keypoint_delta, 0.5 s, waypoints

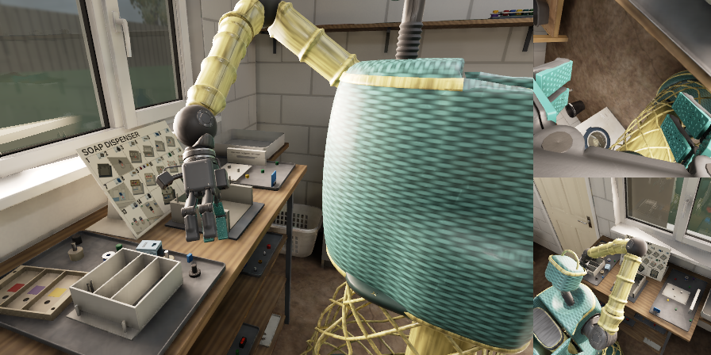R -108 321 490, 16 81 -56, 3 56 83, 112. Base. Camera 1397, 0 37 93, 100 1 0

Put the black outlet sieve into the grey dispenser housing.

R468521571467619608459473654 B500500500
